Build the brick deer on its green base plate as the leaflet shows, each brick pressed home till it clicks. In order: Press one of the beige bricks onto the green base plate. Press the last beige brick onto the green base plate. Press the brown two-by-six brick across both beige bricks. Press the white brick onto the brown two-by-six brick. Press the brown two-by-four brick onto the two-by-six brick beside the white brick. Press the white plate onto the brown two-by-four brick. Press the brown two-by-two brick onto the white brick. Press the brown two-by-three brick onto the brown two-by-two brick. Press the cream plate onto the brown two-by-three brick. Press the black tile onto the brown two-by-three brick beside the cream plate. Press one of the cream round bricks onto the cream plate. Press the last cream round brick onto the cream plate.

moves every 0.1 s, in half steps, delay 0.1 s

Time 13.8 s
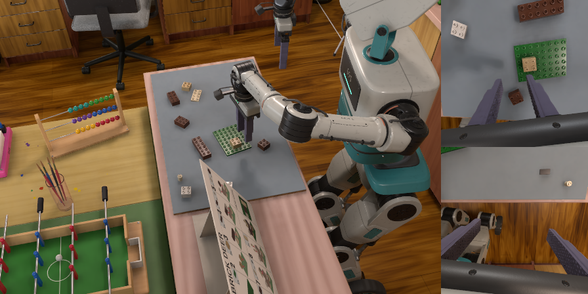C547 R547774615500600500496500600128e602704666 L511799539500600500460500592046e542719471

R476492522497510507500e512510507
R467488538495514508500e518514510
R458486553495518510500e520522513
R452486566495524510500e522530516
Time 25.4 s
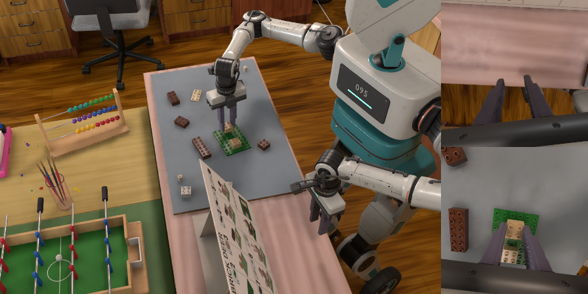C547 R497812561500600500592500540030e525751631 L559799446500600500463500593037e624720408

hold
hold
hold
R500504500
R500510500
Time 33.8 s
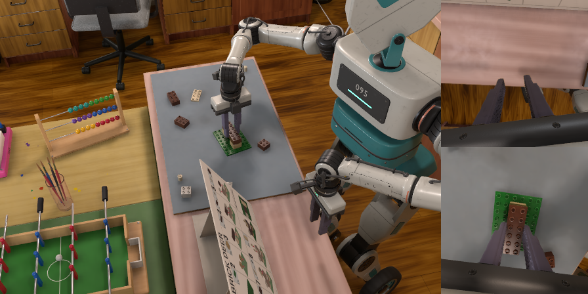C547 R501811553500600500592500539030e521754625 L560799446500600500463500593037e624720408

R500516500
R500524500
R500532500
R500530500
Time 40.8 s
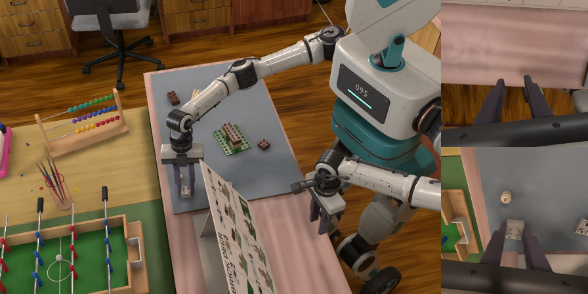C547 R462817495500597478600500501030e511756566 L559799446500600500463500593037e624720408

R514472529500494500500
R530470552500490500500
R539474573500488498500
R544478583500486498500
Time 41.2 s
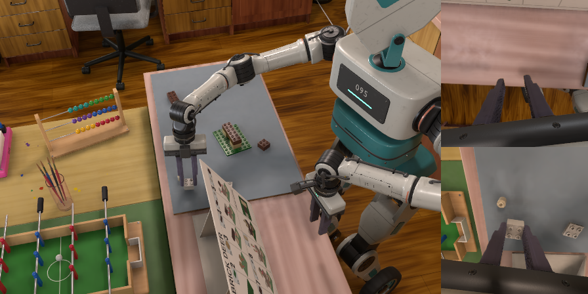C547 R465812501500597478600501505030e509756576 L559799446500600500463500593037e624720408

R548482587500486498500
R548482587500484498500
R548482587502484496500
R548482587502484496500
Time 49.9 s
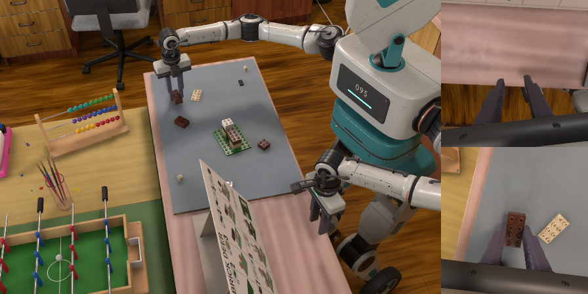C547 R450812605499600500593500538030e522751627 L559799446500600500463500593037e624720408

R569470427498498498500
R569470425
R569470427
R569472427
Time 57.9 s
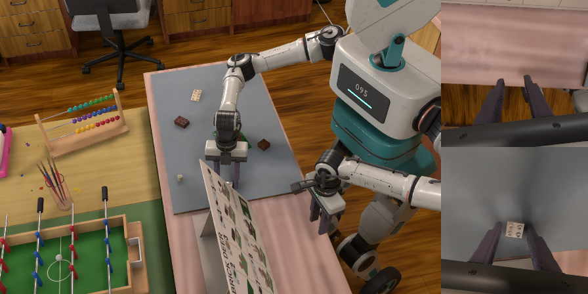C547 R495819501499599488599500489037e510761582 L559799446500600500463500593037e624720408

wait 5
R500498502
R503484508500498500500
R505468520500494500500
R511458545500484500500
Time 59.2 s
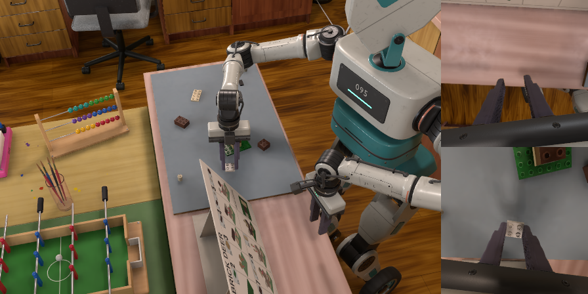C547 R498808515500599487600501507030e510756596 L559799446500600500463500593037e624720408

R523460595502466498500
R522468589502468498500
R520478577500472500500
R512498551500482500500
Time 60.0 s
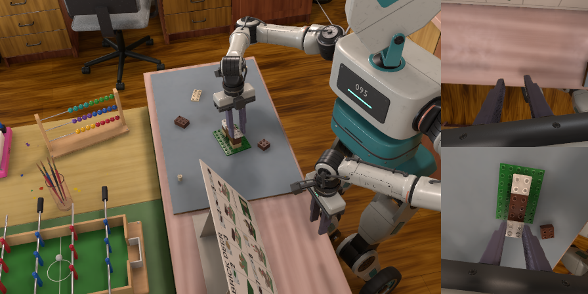C547 R505801543505599489592500540030e518751622 L559799446500600500463500593037e624720408

hold
R500504500
R500510500
R500508502
hold
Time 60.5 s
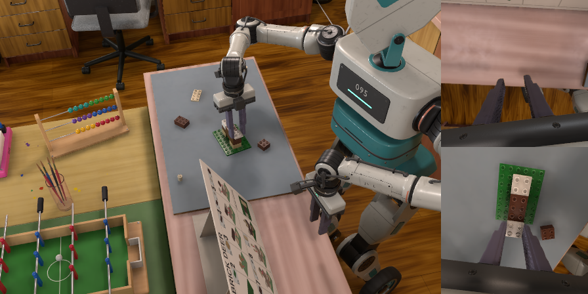C547 R505802543505599489592500539030e518751622 L559799446500600500463500593037e624720408

R498502500
R498502498
R500502498
R502502498
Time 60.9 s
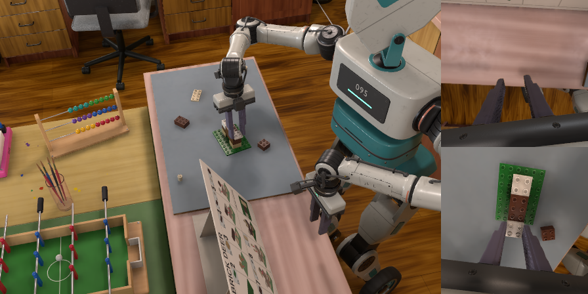C547 R505802543505599489592500539030e519751622 L559799446500600500463500593037e624720408

R502506500
R502510500
R500514500
R500514500
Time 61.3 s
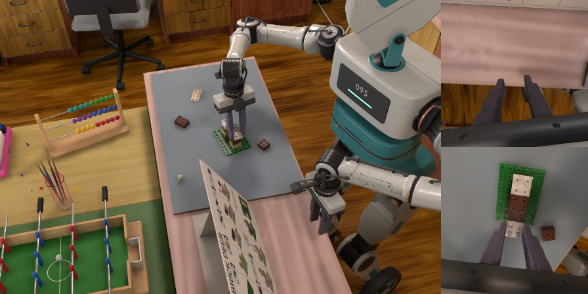C547 R505803543504599489592500539030e519751622 L559799446500600500463500593037e624720408

R500514500
hold
R500510500
R500504500
R500502500
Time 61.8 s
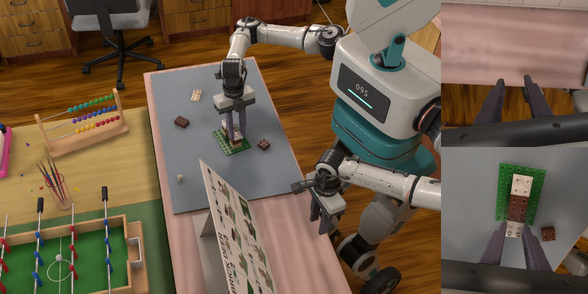C547 R505803543505599489592500539030e519752622 L560799446500600500463500593037e624720408

hold
hold
R500502500500498498523
R500500500
R500500500500500500500
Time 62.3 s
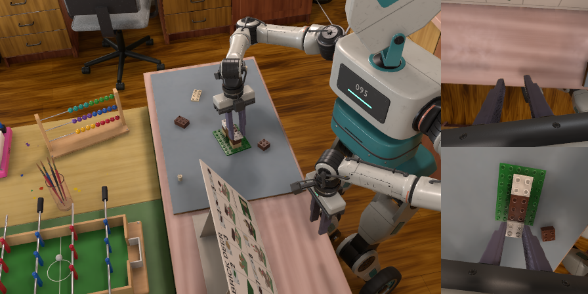C547 R505803543505599489592500540030e519752622 L559799446500600500463500593037e624720408

R500498500
R502482500
R510464501500496500500
R538462503504486502500
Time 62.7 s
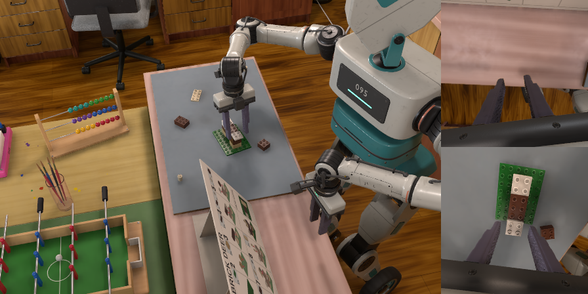C547 R505800543505599489592500540053e518751622 L559799446500600500463500593037e624720408

R565468505508476505500
R581494506511468507500
R583522506513468507500
R569550507510474505500
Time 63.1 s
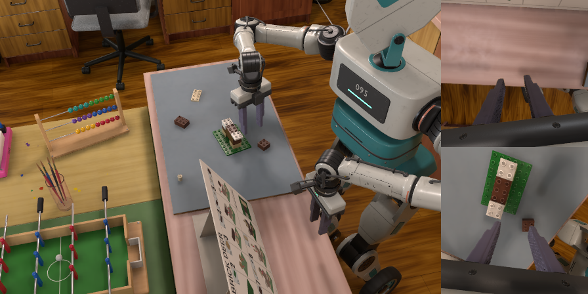C547 R520797544502600496582501557053e517749620 L560799446500600500463500593037e624720408

R546566505506482504500
R524560502
R510542499500496498500
R502522500
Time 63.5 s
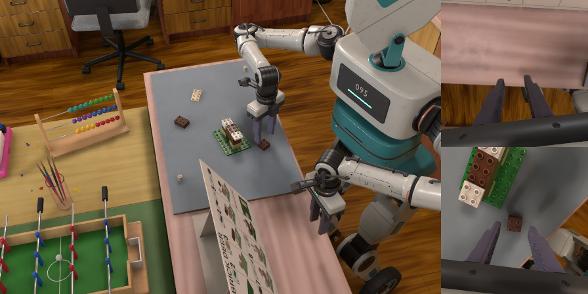C547 R529809545499600500575500566053e517755618 L559799446500600500463500593037e624720408

R498506500500500500500
hold
hold
R500510500
R500522500
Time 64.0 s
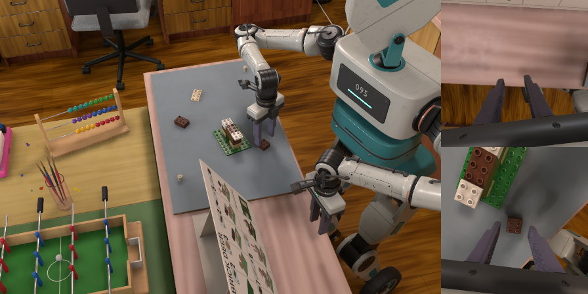C547 R529811545500600500575500566053e517756618 L559799446500600500463500593037e624720408

R498530500
R498530500
R500522500
R500512498
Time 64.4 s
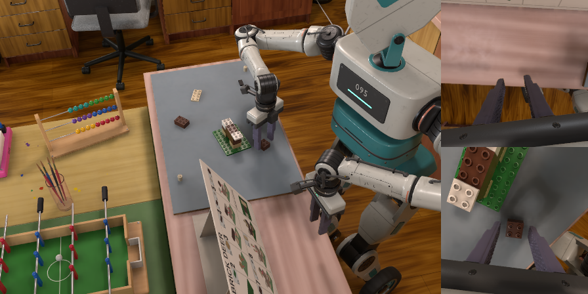C547 R528816545500600500575500566053e518758619 L559799446500600500463500593037e624720408

hold
R500502500
hold
hold
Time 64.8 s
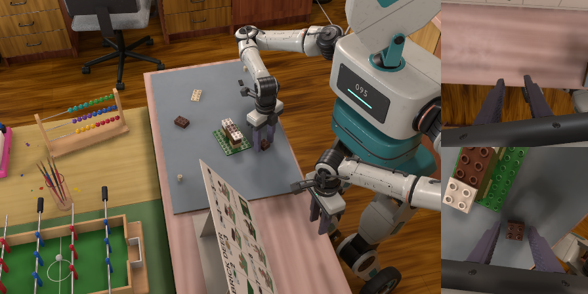C547 R528818544500600500575500566053e518758619 L559799446500600500463500593037e624720408

R502500500500500500460
R500500500500500500460
R500500500500500500460
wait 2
R500500500500500500464
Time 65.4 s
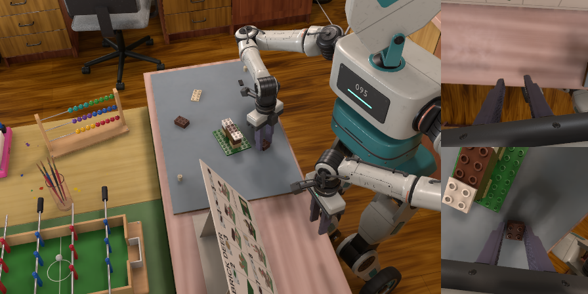C547 R528818544500600500575500566031e518758619 L559799446500600500463500593037e624720408

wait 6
R500496500
R500480502
R496462502
R481440509500504500500
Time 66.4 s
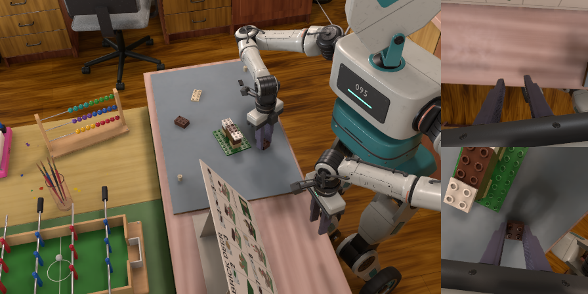C547 R528816545500600500575500566030e518758619 L559799446500600500463500593037e624720408

R465424519500510500500e499458514
R446426528500516500500
R428438537500522500500
R415454544500526500500
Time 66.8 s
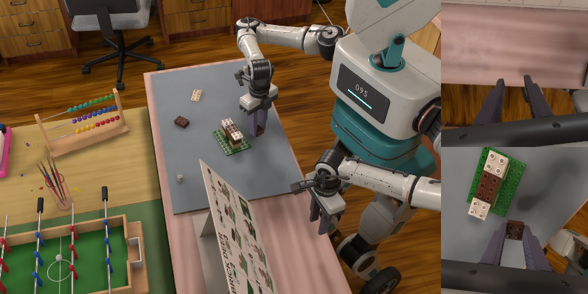C547 R521801548500600500579501561030e518750622 L560799446500600500463500593037e624720408

R411468547502526500500
R419490544502522500500
R430510537500520502500
R458526523500512502500
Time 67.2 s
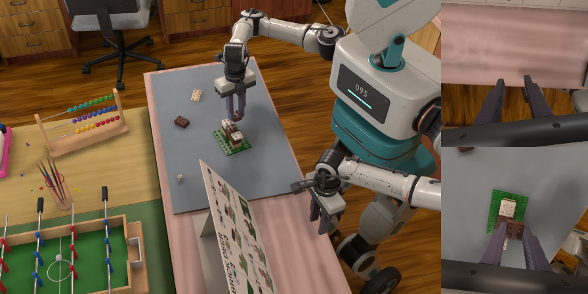C547 R503794558501600500589499545030e522747628 L559799446500600500463500593037e624720408

R483532509
R496522500
R500508500500500502500
hold
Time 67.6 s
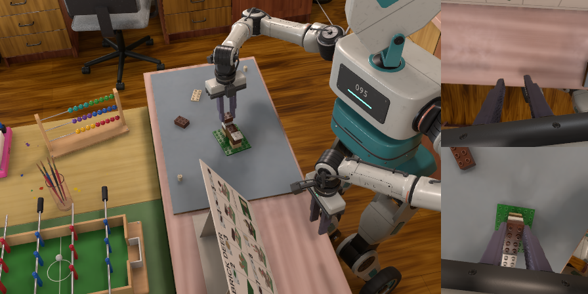C547 R497800561500600500592500540030e523747630 L559799446500600500463500593037e624720408

hold
R500506498500502500500
R500510498
R502508500500502498500
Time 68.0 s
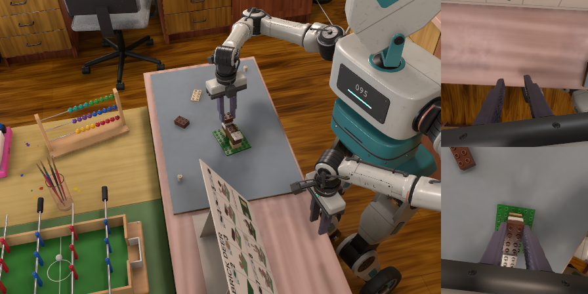C547 R497800561500600500592500539030e524748630 L559799446500600500463500593037e624720408

hold
R500500500500500500500
R500502502
R498502500
R498502498
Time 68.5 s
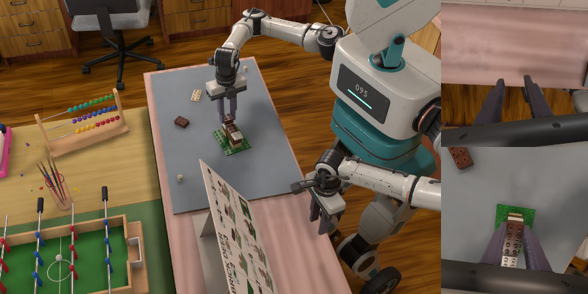C547 R497801561500600500592500539030e524748630 L559799446500600500463500593037e624720408

R498508500
R500514500
R500520500
R500524500
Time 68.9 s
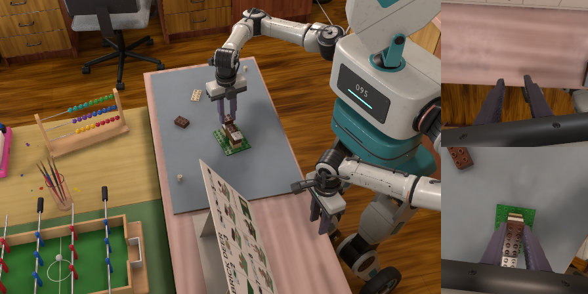C547 R497802561500600500592500539030e524748630 L560799446500600500463500593037e624720408

R500526500
R500524500
R500514500
R500504500
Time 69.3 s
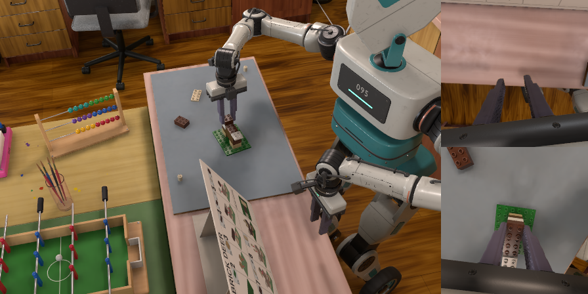C547 R497802561500600500592500539030e524748630 L560799446500600500463500593037e624720408

R500502500
hold
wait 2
R500502500500500500524
hold
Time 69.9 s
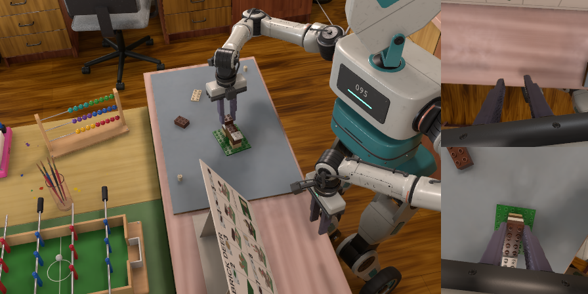C547 R497802561500600500592500539030e524748630 L559799446500600500463500593037e624720408

R500500500
hold
hold
hold
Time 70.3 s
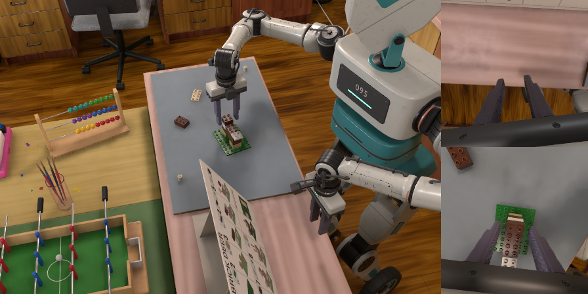C547 R497802561500600500592500539054e524748630 L559799446500600500463500593037e624720408

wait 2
R500498500
R500484500
R494470502500498500500
R473462510500490500500
R449464518500482500500
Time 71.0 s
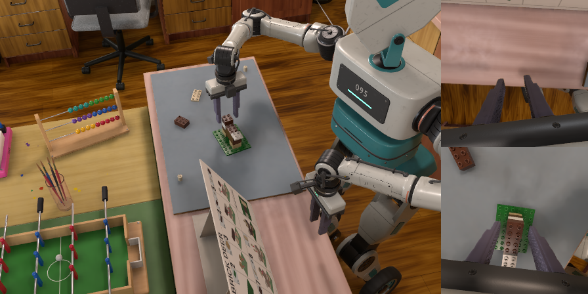C547 R497799561500600500592500539054e523747630 L559799446500600500463500593037e624720408

R430484525500474500500
R416506532500470500500
R410520535500468500500
R410526533500468502500
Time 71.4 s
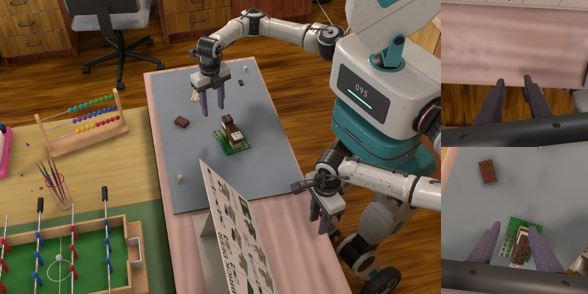C547 R482795567501600500583500555054e522747628 L559799446500600500463500593037e624720408

R414532532500468504500
R418536532500468504500
R428540527500474502500
R443544520502480502500
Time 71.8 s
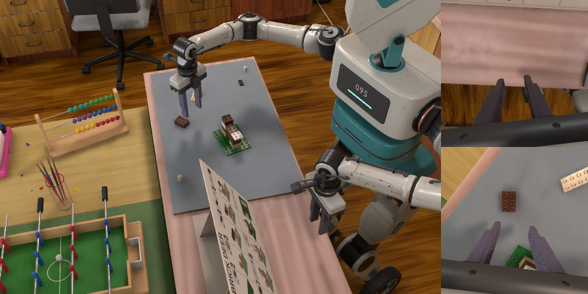C547 R464801574501600499567500574054e519748623 L559799446500600500463500593037e624720408

R465540513502488502500
R482532505500494502500
R494518502
R498506500
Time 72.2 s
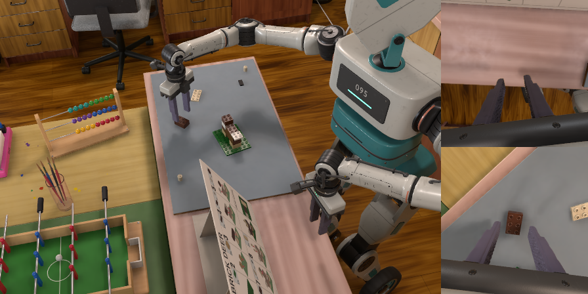C547 R455810577501600500559500580054e517751619 L559799446500600500463500593037e624720408

hold
hold
R500512500
R500524500
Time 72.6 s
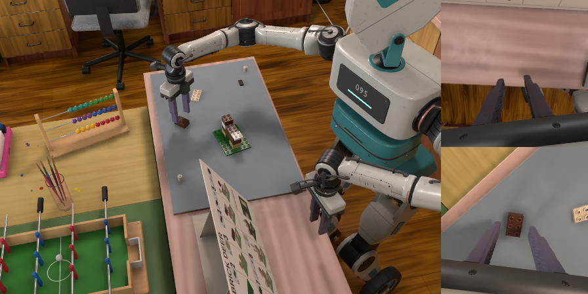C547 R455811577500600500559500581054e517751619 L559799446500600500463500593037e624720408

R500530498500502500500
R500528498
R500522500
R500514500
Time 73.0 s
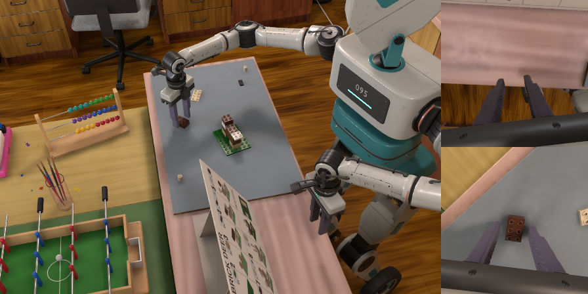C547 R455817577500600500560500580054e517753619 L559799446500600500463500593037e624720408

R500506500
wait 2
R500500500500500500460
R500500500500500500460
R500500500500500500460
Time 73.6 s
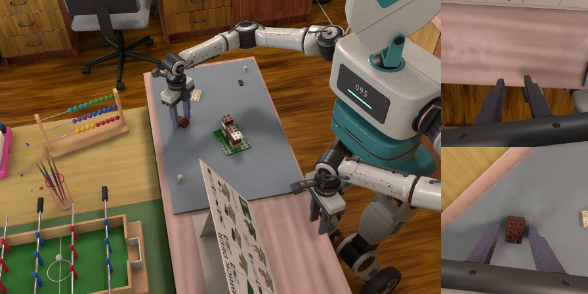C547 R455818577500600500560500580054e517753619 L559799446500600500463500593037e624720408

hold
R500500500500500500463
hold
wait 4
R500490500
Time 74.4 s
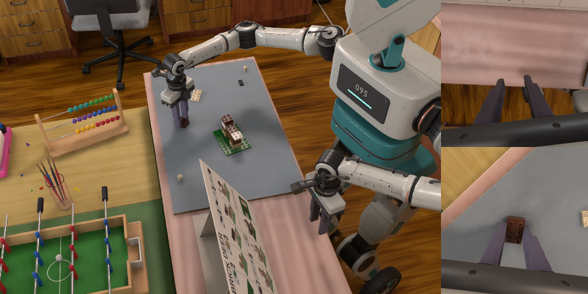C547 R455818577500600500560500580030e517753619 L559799446500600500463500593037e624720408

R504476500
R516458495500506500500
R535442487500514500500e508474522
R555434482500520500500e512476527
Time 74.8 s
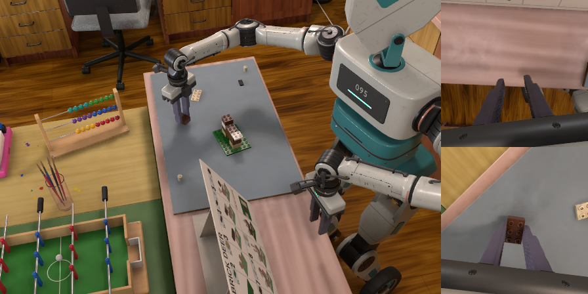C547 R457811576500600500563500578030e517752620 L559799446500600500463500593037e624720408

R571440479500524500500e516482531
R578448474500528498500
R584452472500530496500
R586454470500532498500
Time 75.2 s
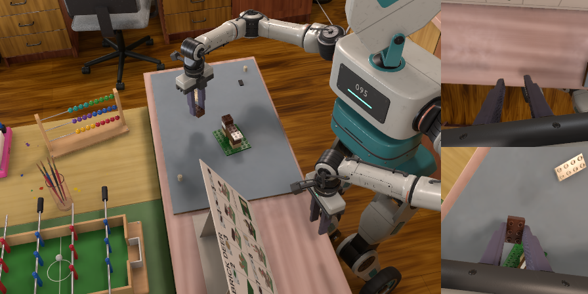C547 R473798571499600500576501565030e521747626 L559799446500600500463500593037e624720408

R588458470500532498500
R584470472500530498500
R575490477500526498500
R553510482498520496500
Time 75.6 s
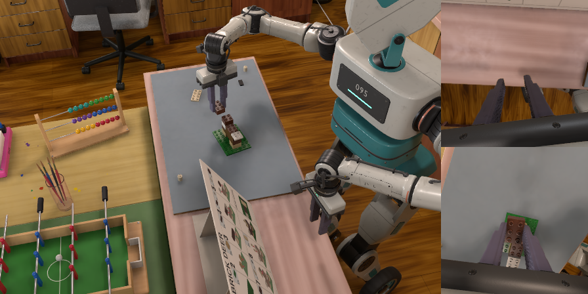C547 R491791565498600501589501545030e523745629 L559799446500600500463500593037e624720408

R525526490
R508526495500502498500
hold
R500502500
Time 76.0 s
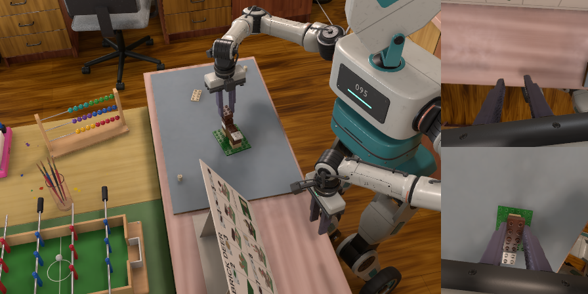C547 R496795563500600500592500539030e524746631 L559799446500600500463500593037e624720408

hold
hold
R500506500
R500510500
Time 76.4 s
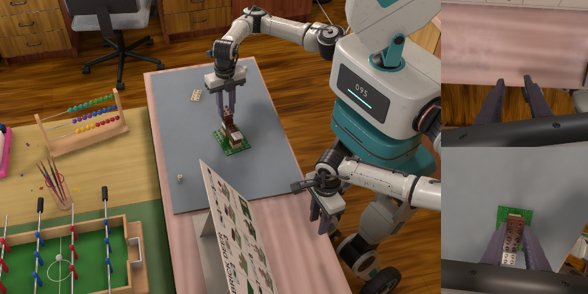C547 R496795563500600500592500539030e524746631 L559799446500600500463500593037e624720408

R500508502498500500500
hold
R498502500
hold
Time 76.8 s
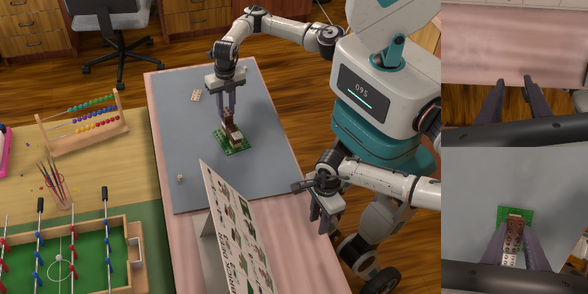C547 R496796563500600499592500539030e524746631 L559799446500600500463500593037e624720408

R500502498
R502502498
R502508498
R500514498
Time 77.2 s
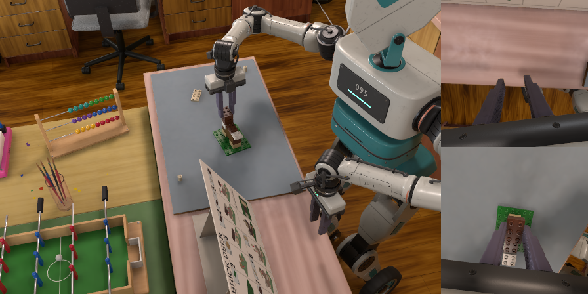C547 R496796563500600499592501539030e524746631 L559799446500600500463500593037e624720408

R500522498500500498500
R500524498
R500526498
hold
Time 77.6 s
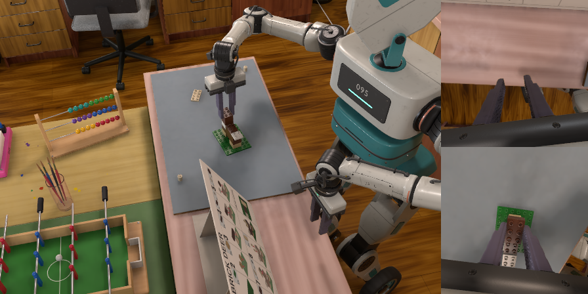C547 R496797563500600500592500539030e524746631 L560798446500600500463500593037e624720408

R500516500
R500506500
R500502500
hold
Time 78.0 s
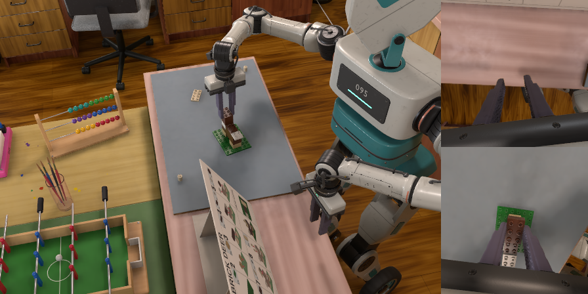C547 R496797563500600499592500539030e524747631 L560799446500600500463500593037e624720408

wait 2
R500502498500500500540
R500502498500500500540
R500500498500500500540
R500500500500500500540
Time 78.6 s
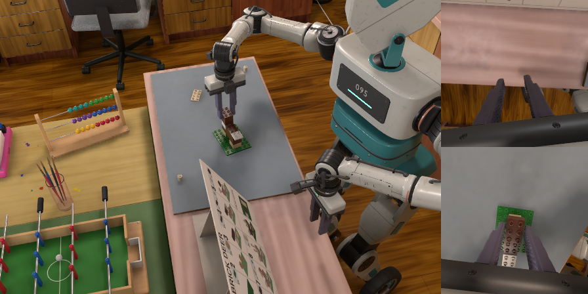C547 R496797563500600499592500539047e524747631 L559799446500600500463500593037e624720408

R500500500500500500528
R500500500
hold
hold
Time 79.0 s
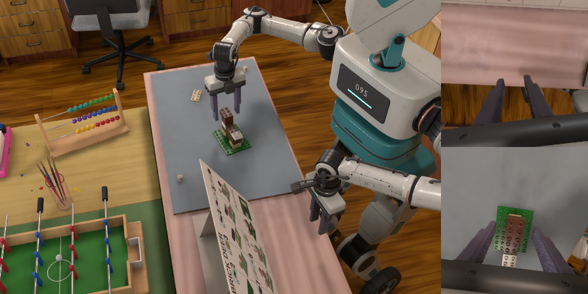C547 R496797563500600500592500539079e524747631 L559799446500600500463500593037e624720408

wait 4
R500498500
R498484502
R495470508500496500500
R486478529500484500500
